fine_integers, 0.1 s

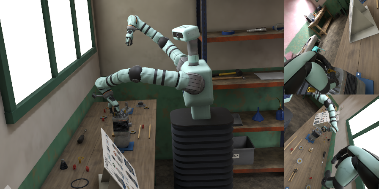R 440 -440 551, 9 -3 -100, 34 94 1, 12, tips 14 22 91, 14 57 92, 6 36 63. L 501 149 222, 1 0 -100, 79 -62 1, 0, tips 15 -32 88, 15 -51 90, 5 -37 59. Base. Camera 191 1995 886, 7 -96 -28, -100 -5 -7
43980,-43957,55062,5251,30046,-145,1159,1437,2228,9079,1426,5668,9179,565,3626,6256,50088,14946,22204,28229,13711,105,0,1461,-3191,8829,1540,-5125,9043,510,-3669,5894,0,0,0

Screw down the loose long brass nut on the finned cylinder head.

44022,-43922,55058,5256,30051,-152,1168,1467,2147,9040,1428,5670,9175,567,3629,6180,50064,15146,22278,30764,6626,80,42,1613,-3961,8543,1706,-4213,8664,509,-3666,5654,6,13,3
